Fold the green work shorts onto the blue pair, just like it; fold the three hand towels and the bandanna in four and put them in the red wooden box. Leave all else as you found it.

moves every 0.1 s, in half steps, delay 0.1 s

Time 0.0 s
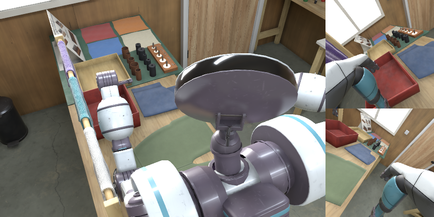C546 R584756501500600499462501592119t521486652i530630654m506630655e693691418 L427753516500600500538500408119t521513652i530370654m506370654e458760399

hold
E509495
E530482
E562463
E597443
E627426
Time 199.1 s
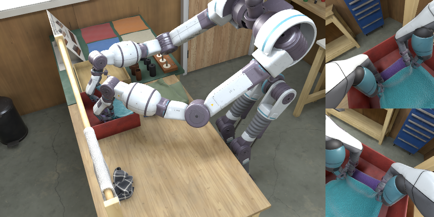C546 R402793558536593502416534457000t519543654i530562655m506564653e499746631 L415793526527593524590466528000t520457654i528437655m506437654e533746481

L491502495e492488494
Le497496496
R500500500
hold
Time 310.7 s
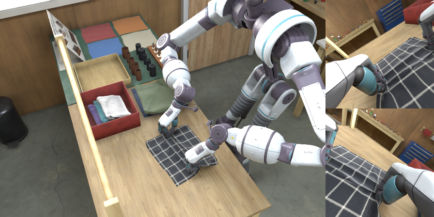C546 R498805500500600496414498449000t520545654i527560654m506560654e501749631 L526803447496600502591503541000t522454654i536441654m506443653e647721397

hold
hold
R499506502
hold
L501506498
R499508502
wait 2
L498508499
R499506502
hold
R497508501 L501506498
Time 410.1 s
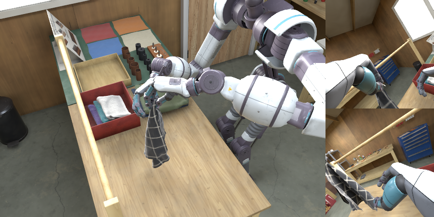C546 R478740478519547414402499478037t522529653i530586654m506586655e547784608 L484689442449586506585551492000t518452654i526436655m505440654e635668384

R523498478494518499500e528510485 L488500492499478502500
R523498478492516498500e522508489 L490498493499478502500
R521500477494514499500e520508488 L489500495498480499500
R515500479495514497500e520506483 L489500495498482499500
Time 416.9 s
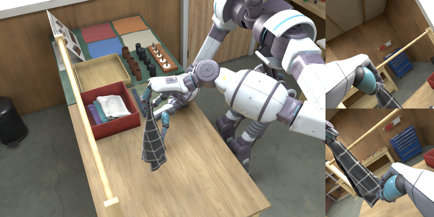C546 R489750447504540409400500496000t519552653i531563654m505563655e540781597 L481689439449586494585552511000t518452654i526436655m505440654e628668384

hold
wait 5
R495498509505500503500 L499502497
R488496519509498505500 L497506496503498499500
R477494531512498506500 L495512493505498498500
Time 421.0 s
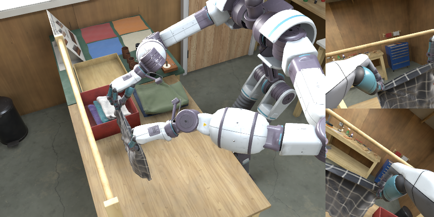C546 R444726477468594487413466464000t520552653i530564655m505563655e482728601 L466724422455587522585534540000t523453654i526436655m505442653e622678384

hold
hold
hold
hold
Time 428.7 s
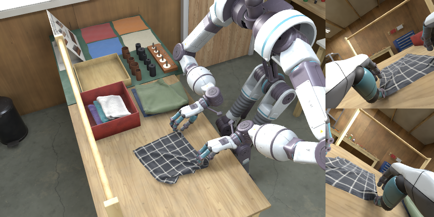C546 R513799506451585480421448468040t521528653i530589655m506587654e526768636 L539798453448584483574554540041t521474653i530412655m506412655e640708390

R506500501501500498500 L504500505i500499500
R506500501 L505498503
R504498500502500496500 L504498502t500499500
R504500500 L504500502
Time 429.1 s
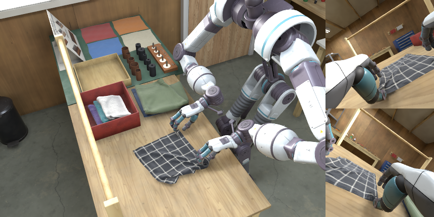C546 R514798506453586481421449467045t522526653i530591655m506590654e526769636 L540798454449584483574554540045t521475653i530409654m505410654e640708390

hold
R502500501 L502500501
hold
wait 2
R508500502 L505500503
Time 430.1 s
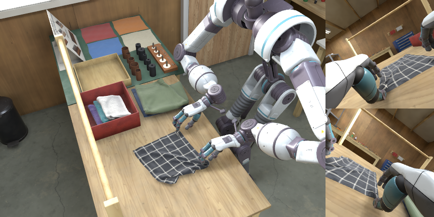C546 R519798508455588482419452467045t522526653i530591655m506590654e528769636 L545797455448583483574555539044t521474653i530409654m505410654e642707390

R530486511502500492500e511504501 L531488505500504504500
R517476506504498493500e497498501 L521480499499504506500
R501468503504496493500e487494500 L508472493
R489460499504494493500e479488498 L499466488498502504500
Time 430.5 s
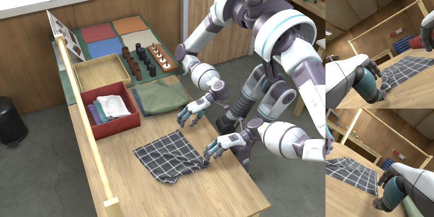C546 R523793509460590483417456465045t522526653i530591655m506590654e528769637 L549793455445582484573557537044t521474653i530409654m505410654e646703390

R485464499504494493500e477488497 L496466487498502504500
R478466495504496493500e475484496 L489468486500502500500
R471470494503496490500e473484495 L484472483503502495500
R470476493503496490500e474482498 L478478482504500493500
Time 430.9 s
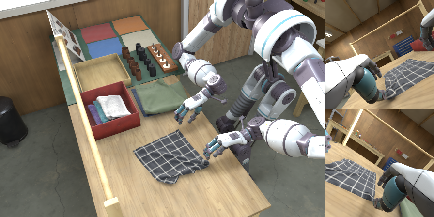C546 R519786509465592484416462461045t522526653i530591655m506590654e523766636 L547787452445582484574557536044t521474653i530409654m505410654e649696389

R471486494504496493500e476486499 L477486484504500493500
R476490494 L478488486
R482494495501498498500 L485494490502500496500
R490496497
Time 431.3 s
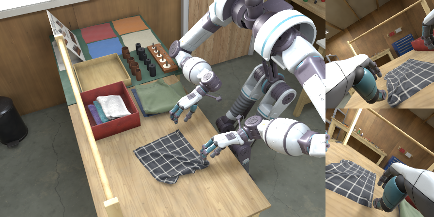C546 R515785508469594485416465459045t522526653i530591655m506590654e520764636 L543785450448584486576554537044t521474653i530409654m505410654e650694389

hold
L500500500
hold
hold
R488502492503500495500 L481500493500500496500
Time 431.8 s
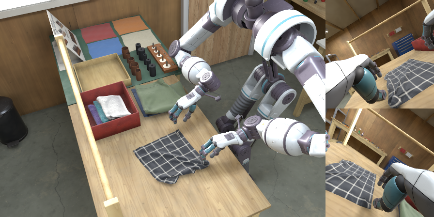C546 R514784507469594485416466458045t522526653i530591655m506590654e519764636 L543784449448584486576553537044t521474653i530409654m505410654e650693388

R475506483505498491500 L461502484500498491500
R458508472506496488500e472486479 L435504473503496486500
R452512466507496486500e468482475 L423506467504494484500
R446512465508496484500e467482472 L415506463503494481500
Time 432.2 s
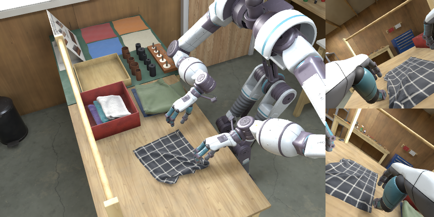C546 R507786503476596488414474455045t522526653i530591655m506590654e514762632 L532785445456589486579546540044t521474653i530410654m505410654e645695388

R450516465507494481500e472486472 L415510463503494481500
R454516467506494483500e473486475 L415510465503494481500
R456516468506494485500e477486475 L417510464504494484500
R458516472505496487500e481488477 L415510463503496486500
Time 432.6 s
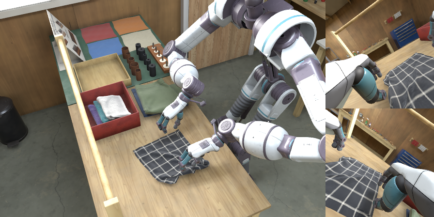C546 R499789496488599493414487451045t522526653i530591655m506591654e509759626 L515788437468594487583535545044t521474653i530410654m505410654e634698387

R462518474504496488500e483490480 L418514462502498487500e440510498
R465518473502496487500e485490481 L418514462501498489500e439510500
R465522475502494487500 L422518464502498492500e439512505
R470534480502496487500 L439532471503498490500
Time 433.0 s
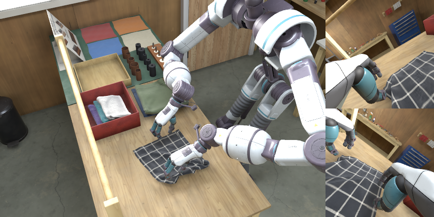C546 R491793490497600496415496448045t522526653i530591655m506591654e506757621 L499791429476596488584527547044t521474653i530410654m505410654e622700387

R476546485503496490500 L460546482503498490500
R486544493 L480544492
R495534497 L494536499
R500518500 L501520503
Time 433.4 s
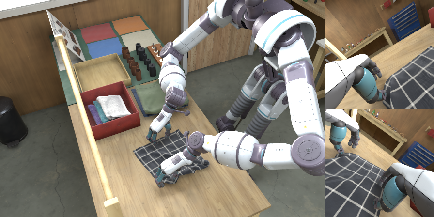C546 R488802488502600498415501447045t522526653i530591655m506591654e507758620 L494800427481598489585522548044t521474653i530410654m505410654e615704388

R502506501
R500500500
hold
hold
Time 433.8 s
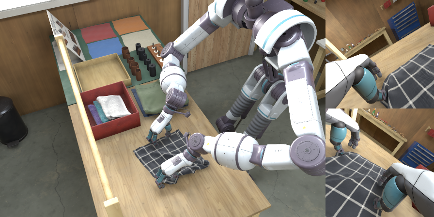C546 R488803489502600497415500447045t522526653i530591655m506591654e507758620 L494801427480597489585523548044t521474653i530410654m505410654e615705389

L500502500
R500502500
R500504500 L498504499
R500504500
R500504500 L498504499
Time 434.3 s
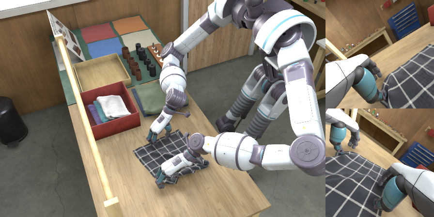C546 R488803489502600497415500447045t522526653i530591655m506591654e507758620 L494801427480597489585523548044t521474653i530410654m505410654e615705389

R500504500
R500506500 L500504500
hold
R500504500
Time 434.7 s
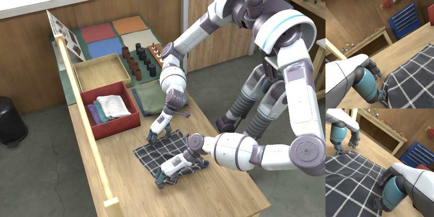C546 R488804489502600497415500447045t522526653i530591655m506591654e507758620 L494801427480597489585523548044t521474653i530410654m505410654e615705389

R501504498
R500504500
R500502500
Lt501501500
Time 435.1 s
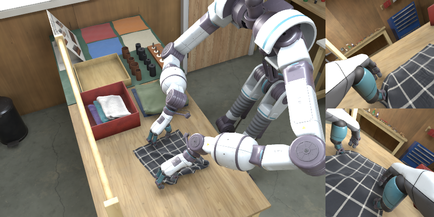C546 R488805489502600497415500447045t522526653i530591655m506591654e508759620 L494801427480597489585522548044t521474653i530410654m505410654e615705389

Rt499500500
hold
L499504497
R500504500 L496504494
L496502487
L492502480
R498504499 L490502475
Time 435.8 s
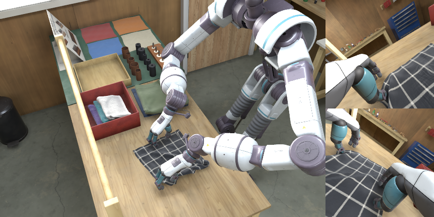C546 R489805489502600497415500447044t521526653i530591655m506591654e508759620 L493801425480597489585522548044t522474653i530410654m505410654e615705389

L490500472t499501500
L490500472
L487500473
L484500474t499500500
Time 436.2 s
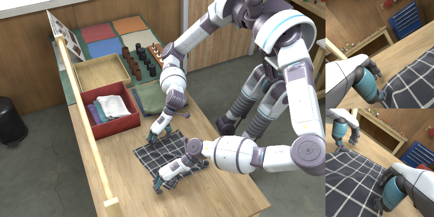C546 R488805488502600497415500447045t521526653i530591655m506590654e508759620 L491801419480597489585522548045t522475653i530410654m505410654e616704388

L483500476
L482500477t500499500
L483500480
L482502482
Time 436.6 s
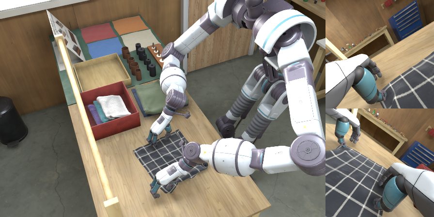C546 R488805488502600497415500447045t521526653i530591655m506590654e508759620 L488801415480597489585522548045t521475653i530410654m505410654e615704388

L483502485
L486502488
L489502490
L493502492
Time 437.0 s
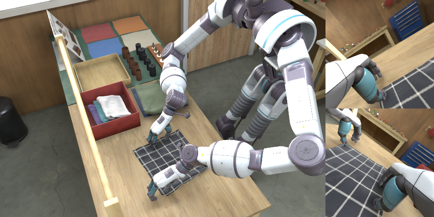C546 R488805488502600497415500447045t521526653i530591655m506590654e508759620 L485801412480597489585522548044t521474653i530410654m505410654e613704389

L496502495
hold
hold
L503480504t500502500i500498500m500497500
L511460510t500503500i500497500
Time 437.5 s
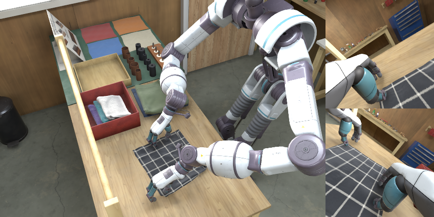C546 R488805488502600497415500447045t521526653i530591655m506590654e508759620 L485801412480597489585522548045t521474653i530409654m505410654e614704388

L531448523500500496500
Rt500500499 L556456540502500492500
L570464552504500493500e539470491
R500502500 L575474554504502493500
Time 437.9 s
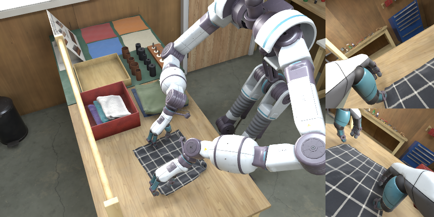C546 R488805488502600497415500447045t521525653i530591655m506590654e508759620 L492792418483598490586520548050t521477653i530407654m505407654e620698387

R500502500 L577482555505502491500
R500504500t500501500i500498500 L580488555505502491500
Rt500505500i500496499m500498500 L579492556505500491500
Rt500506500i500496499 L579498556505502491500
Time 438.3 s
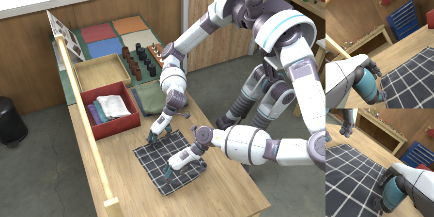C546 R488805488502600497415500447044t521525652i529590655m506590654e508759620 L508788429487599493587515547050t521477653i530407654m505407654e629695386

Ri500497500 L576502557505502491500e525488499
Rt500502500m500499500 L576506557505502489500
Rm500499500 L576508557505500489500
Rm500499500 L576514557506502488500
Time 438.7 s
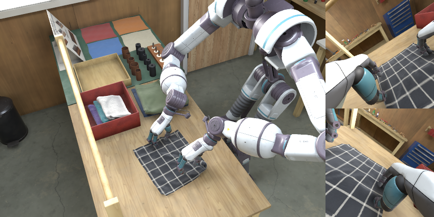C546 R488805488502600497415500447037t521530653i529586654m506589654e508759620 L522788440492600495588509547050t521477653i530407654m505407654e633694386

Rt500499500m500499500 L569518554505502489500
L558522545505502491500
L542530533
L525530517
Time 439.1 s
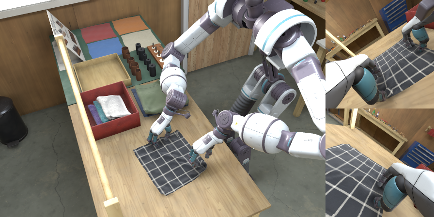C546 R488805488502600497415500447037t521530652i529586654m506588654e508759620 L537792452499600499589501546050t521477653i530407654m505407654e636696387

Ri500501500 L512522508
Rt500498501
hold
hold
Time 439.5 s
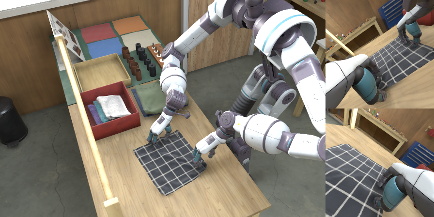C546 R488805488502600497415500447037t521530652i529586654m506587654e508759620 L540796453499600499589501546050t521477653i530407654m505407654e636697387

hold
L500504500500504500500t500498500i500503500m500502500
L500510500499508502500t500496500i500502500m500501500e501496498
L500518500499514506500t500498500i500501500e505494498
L499522502498518508500t500499500
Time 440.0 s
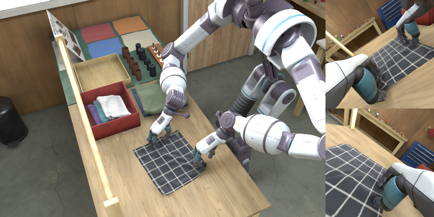C546 R488805488502600497415500447037t521530653i529587654m506587654e508759620 L540797453499600499590502543046t521475653i530409654m505408654e636697387

R500502500 L501522503498518508500t500495500i500504500m500502500
L501520503499516506500t500500501i500500501m501500500
L502516501500512504500t500501500i500500501m500501500
L500510500500510504500i500499500
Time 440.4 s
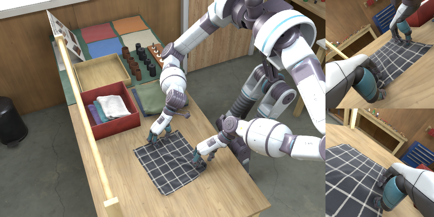C546 R488805488502600497415500447037t521529653i529587654m506587654e508759620 L539801454494600498594506533042t522472653i530410655m506409654e638697387

Rt500499500 L502506501
R500504500 Lt500501500
L500500500500500500500
hold
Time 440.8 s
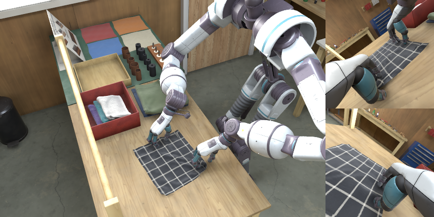C546 R488805488502600497415500447037t521529653i529587654m506587654e508759620 L539802454492600498596508528045t521475653i530409655m506409654e639696387

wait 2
Lt500498500i500502500m500501500
Lt500495500i500505500m500504500
Li500505500m500504500
Lt500496500i500505500m500504500
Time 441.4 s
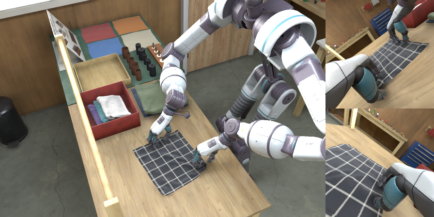C546 R488805488502600497415500447037t521529653i529587654m506587654e508759620 L539802454492600498596508528039t521472653i530413655m506412654e639696387

Lt500496500i500505500m500504500
Lt500496500i500505500m500504500
Lt500496500i500506500m500504500
Lt500496500i500506500m500504500
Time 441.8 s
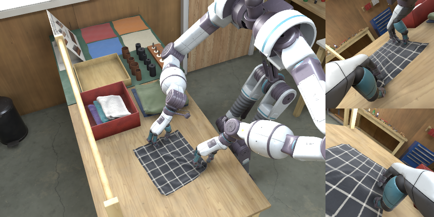C546 R488805488502600497415500447037t521529653i529587654m506587654e508759620 L539802454492600498596508528029t522467653i530419655m506417654e639696387

Lt500496500i500506500m500504500
Lt500496500i500506500m500504500
Lt500496500i500506500m500504500
Lt500496500i500506500m500504500
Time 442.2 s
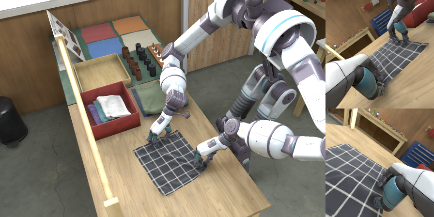C546 R488805488502600497415500447037t521529653i529587654m506587654e508759620 L539802454492600498596508528016t522461653i530428655m506423654e639696387

Lt500495500i500506500m500504500
Lt500495500i500507499m500504500
Lt499495500i500507499m500505500
Lt499495500i500506499m500505500
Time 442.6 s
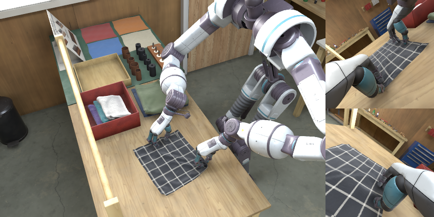C546 R488805488502600497415500447037t521529653i529587654m506587654e508759620 L539802454492600498596508528004t522456653i530436655m506428654e639696387

Lt500495500m500505500
Lt500494500m500505500
Lt500493499m500506499
L500502500t500492499m500506499
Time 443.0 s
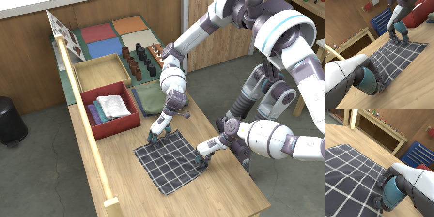C546 R488805488502600497415500447037t521529653i529587654m506587654e508759620 L539802454492600498596508528000t521453654i530437655m505433655e639696387

Lt501496499i500503499m500506500
Lt501495499i500502500m501500500
Lt502485495i499508497m501503498
Lt503476491i499515494m501506496
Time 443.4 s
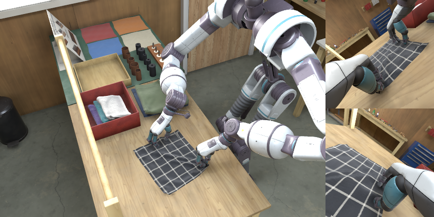C546 R488805488502600497415500447037t521529653i529587654m506587654e508759620 L539802454492600498596508528000t521451654i530437655m506435655e639696387

Lt504470488i499519492m500509495
hold
hold
hold
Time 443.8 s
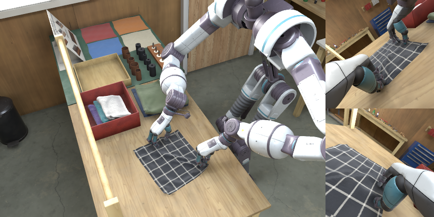C546 R488805488502600497415500447037t521529653i529587654m506587654e508759620 L539802454492600498596508528000t521448653i533440654m505436654e639696387

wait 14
L500492500
L501482498500504500500
L502472496501506498500
L505468494500510496500
L508466493500516496500
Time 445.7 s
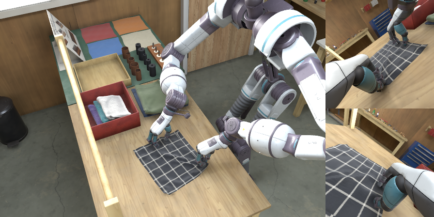C546 R488805488502600497415500447038t521529653i529587654m506587654e508759620 L540798453493600498596507526000t521448653i533440654m505436654e642693387

L510468494501522498500
L511472492501524498500
L511476492502526496500
L513482493500526496500
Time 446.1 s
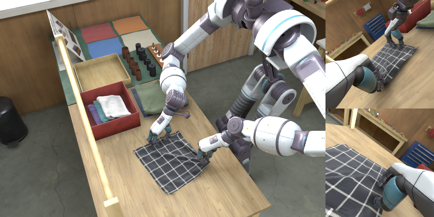C546 R488805488502600497415500447037t521529653i529587654m506587654e508759620 L542792452495600499599505511000t521447653i533440654m505436654e649685387

L513490493500526496500
L514496494500526496500
L514498491500526496500
L515500492502524496500
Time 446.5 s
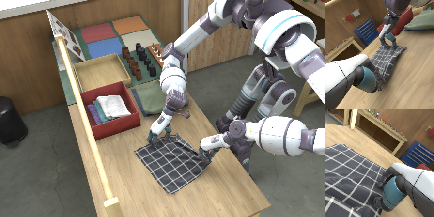C546 R488805488502600497415500447037t522529653i529587654m506587654e508759620 L544790451497600499600503495000t521447653i533439654m505436654e652682387

L514500494502522496500
L512500495501516498500
L507498495501512498500
L504500497
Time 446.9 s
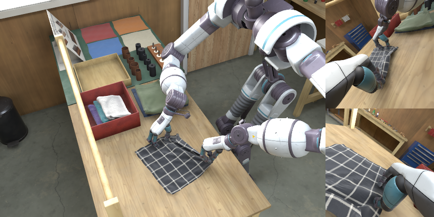C546 R488805488502600497415500447037t522529653i529587654m506587654e508759620 L547790450499600500598501479000t521447653i533439654m505436654e656679388

L501500498
hold
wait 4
L500502500
L504510502498496499500
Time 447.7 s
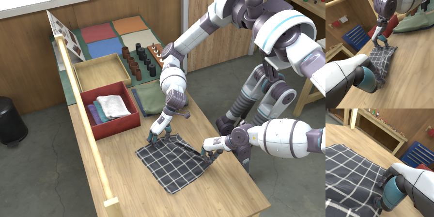C546 R488805488502600497415500447037t522529653i529587654m506587654e508759620 L548790450500600500597500477000t521447653i533439654m505436654e656679388

L508518506500492500500
L509528509499486502500
L505536512501480503500
L501538512501480503500
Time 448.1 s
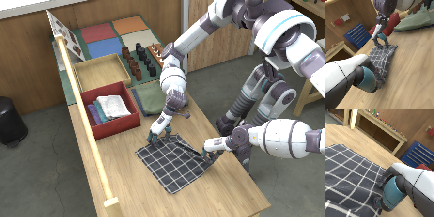C546 R488805488502600497415500447037t522529653i529587654m506587654e508759620 L549793450499600500598501482000t521447653i533439654m505436654e655680388

L497534510501482503500
L496526507498486504500
L497518505499490502500
L498510504
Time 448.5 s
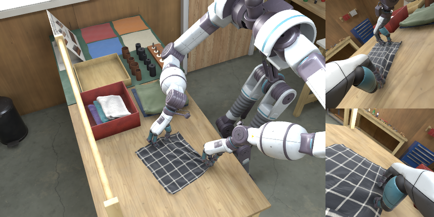C546 R488805488502600497415500447038t522529653i529587654m506587654e508759620 L549800452497600500600503495000t521447653i533439654m505436654e651685387

L499504502500498500500
hold
hold
Lt503475490i495516493m502508496
